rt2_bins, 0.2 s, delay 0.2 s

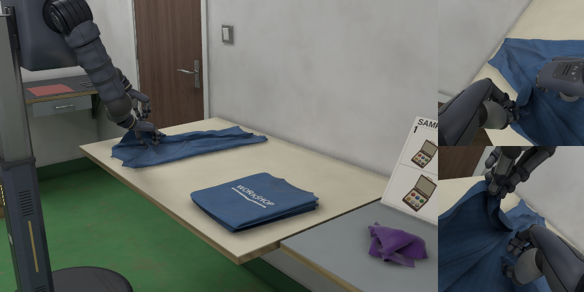R 454 65 823, 24 -1 -97, 97 0 24, 24, tips 15 27 124, 21 67 125, 4 66 125, -12 65 121, -27 67 109. L 474 162 917, 2 -1 -100, -88 48 -2, 0, tips 15 -38 126, 22 -52 126, 3 -51 126, -13 -47 122, -28 -49 109. Base. Camera -461 -1734 1489, 55 77 -32, 81 -59 -2

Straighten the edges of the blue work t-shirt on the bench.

0 127 128 131 128 128 128 189 128 128 128 128 128 128 128 128 128 128 128 128 128 128 128 128 128 128 128 128 128 254 128 128 128 128 128 128 128 128 128 128 128 128 128 128 128 128 128 128
